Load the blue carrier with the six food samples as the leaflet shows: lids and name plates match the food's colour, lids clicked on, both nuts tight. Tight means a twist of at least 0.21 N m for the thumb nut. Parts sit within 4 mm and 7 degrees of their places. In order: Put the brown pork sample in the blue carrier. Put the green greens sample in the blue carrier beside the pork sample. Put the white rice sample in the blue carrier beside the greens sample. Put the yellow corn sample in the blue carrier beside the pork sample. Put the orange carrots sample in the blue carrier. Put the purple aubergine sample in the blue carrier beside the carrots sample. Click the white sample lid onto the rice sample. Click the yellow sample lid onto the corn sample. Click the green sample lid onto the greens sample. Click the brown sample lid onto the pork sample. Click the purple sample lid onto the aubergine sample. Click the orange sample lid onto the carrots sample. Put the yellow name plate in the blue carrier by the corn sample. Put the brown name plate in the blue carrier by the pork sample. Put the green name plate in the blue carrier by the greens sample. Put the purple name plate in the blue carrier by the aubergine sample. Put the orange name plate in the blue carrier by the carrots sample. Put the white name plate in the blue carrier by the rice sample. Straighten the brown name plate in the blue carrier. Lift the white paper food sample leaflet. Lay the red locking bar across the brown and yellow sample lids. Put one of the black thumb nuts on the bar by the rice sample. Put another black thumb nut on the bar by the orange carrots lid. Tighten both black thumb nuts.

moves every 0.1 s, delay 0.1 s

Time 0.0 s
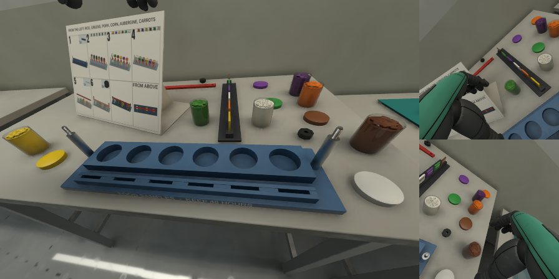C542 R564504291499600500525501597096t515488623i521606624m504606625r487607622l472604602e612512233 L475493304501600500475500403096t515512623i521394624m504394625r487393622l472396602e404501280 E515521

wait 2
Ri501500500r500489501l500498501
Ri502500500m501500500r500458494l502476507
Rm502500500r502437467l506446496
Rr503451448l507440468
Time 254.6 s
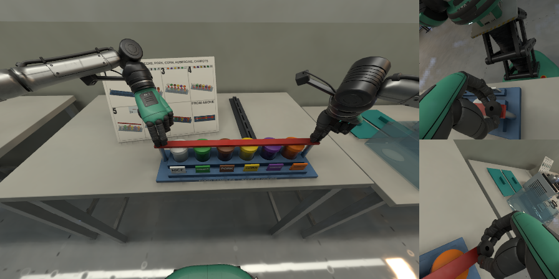C544 R584574328499600501586501551022t516527624i525563626m506564625r490543556l478542551e622523252 L462573325501600501452500588022t515472624i524434625m507435625r490458556l478459551e405526281 E498534

R499500500499549500500 L499499500499549501500e530478510
R499500500499528500500 L499499500500528501500
hold
L499499500500501501500
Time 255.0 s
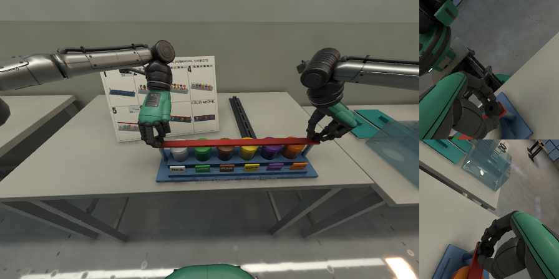C544 R584573328500600500599500487022t516527624i525563626m506565625r490543556l478542551e612517266 L462573325501600500516500599022t514472624i524434625m506435625r490457556l478459551e416520287 E498534

L499499500
R499500499500500500500t501519494i498490496m500490496 Lt502482495i498511497m500510496
R499500499500501500500t500503499i500498499m500498499 L499499502500501501500t500497500i500502500m500502500
R499500500499495501500t500499500i500501500m500501500 L499499503501496501500t500501500i500499500m500499500
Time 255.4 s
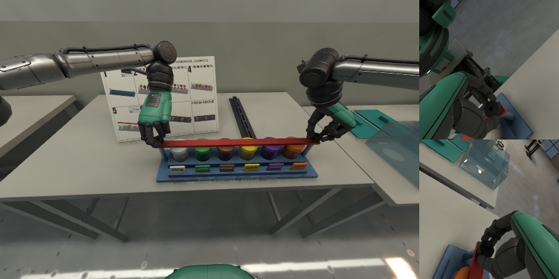C544 R584573328500600500599500487022t516527624i525564625m506565625r490543556l478542551e612517266 L462573325501600500516500599023t514472624i524434625m506435625r490457556l478459551e417520287 E498534

R500500500499480501500t500499500i500501500m500501500 L499500502501481501500t500502500i500499500m500499500e494498497
R500500500500464500500t500499500i499501500m500502500 L499500501500466501500i499499499m500500499
R500500500501452500500t499498500i500502500m500502500 L500500501500455500500t500503500i499499500m500500499
R500499499501446500500t499494500i499508500m500507500r500499502l500499502 L501500500500449500500t501507500i500494500m500496499r500501502l500501502e468503483
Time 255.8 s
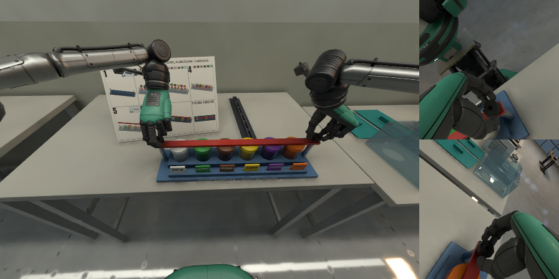C544 R584574328499600499599501513027t516524624i525566626m506567625r490543556l478542551e616518262 L461573326499600501493499600028t514473624i524431626m506430626r490457556l478459551e415520286 E498534

R501499499500444500500t499492500i499512499m500509500r500499504l500499503 L501499499500446500500t501509500i500491500m500493499r500501504l501503503
R501499499500443499500i499509499r500497505l501497504 L500499499500445499500i500491499m500493499r500503505l501502505e461497472
R501499500501443500500t500498500i500503500m500503500r500499506l501499505 L500498500500445499500i500498500m500497500r500501506
R500499499501444500500 L500498499499446499500i500502500l500500503
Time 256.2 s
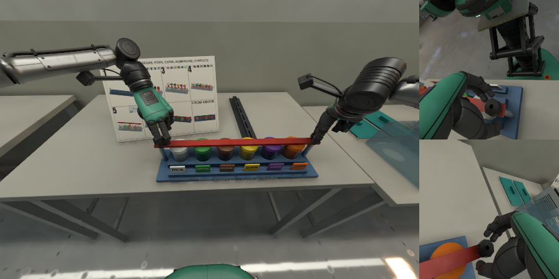C544 R584574327500600498552502586045t515517624i524578625m506576625r490540561l478539555e627531238 L461573326499600501421499561046t514482624i524421625m506422625r490460561l479461556e397520274 E498534

R501500499501445500500r500501503l500500503e504516476 L501500498499447499500m500501500r500499503e467497464
R501499501500445501500i500499500r500500502e501516480 L501499499500448499500m500501500r500500502l500500502
R501499501500445501500r500500502l500500502 L501499499500449499500r500500502e478491466
R501500501501446502500 L501501499500449499500l501500502
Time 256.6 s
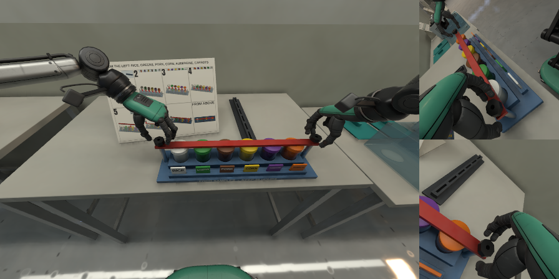C544 R584574328501600498485502599044t515517624i524577625m506576625r490541565l478539558e628536230 L461573326500600500400500500045t514483624i524423625m506423625r490459565l478461558e387519264 E498534

R501498501501450502500r500500501 L501497500501452499500
R501499500500453501500 L501499498500456499500e495483481
R500499500500455501500 L501499499500458500500e500483489
R499499501500455501500e493480532 L501500499500458500500e501493497
